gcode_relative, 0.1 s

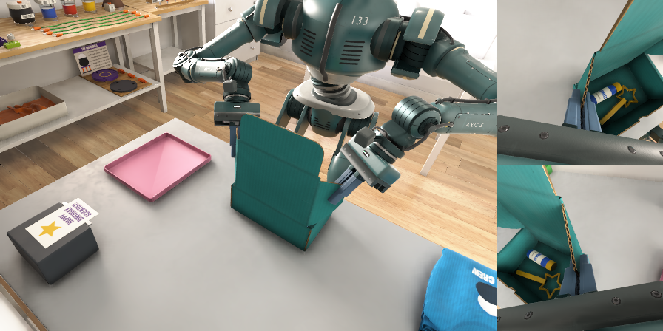R 505 -71 147, 65 41 -63, 53 -85 0, 3. L 539 179 164, 41 -40 -82, -71 -71 -1, 3. Base. Camera 1028 227 600, -69 -35 -63, -49 87 6

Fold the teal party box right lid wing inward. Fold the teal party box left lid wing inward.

T1 G91 G1 X-1.6 Y3.2 Z0.0 A0.0 B0.0 C-5.0 S4.6
T2 G91 G1 X-2.4 Y-2.6 Z0.1 A0.0 B-0.1 C4.3 S4.6
